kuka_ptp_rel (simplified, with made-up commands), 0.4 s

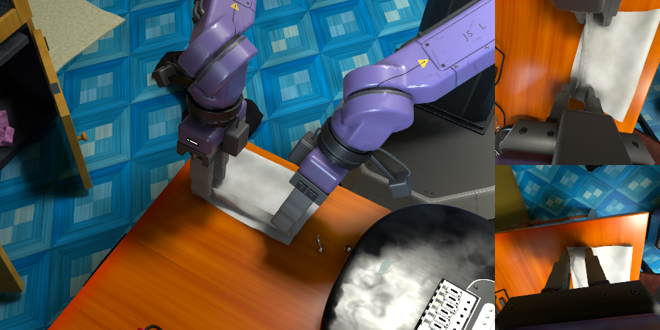R joints 79 15 97 40 50 91 87, 702 -183 744, 16 1 -99, -99 -2 -16, 28. L joints 98 -12 37 40 -29 -43 -44, 699 -56 749, 40 -27 -88, -91 -3 -41, 28. Torso joints 619. Camera 1127 122 1480, -52 -30 -80, -52 86 2

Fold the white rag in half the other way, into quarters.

R: PTP_REL {A1 1.53, A2 0.81, A3 -0.29, A4 1.46, A5 0.04, A6 1.85, A7 -0.22}
L: PTP_REL {A1 1.77, A2 0.40, A3 0.55, A4 0.80, A5 0.67, A6 -1.25, A7 0.35}
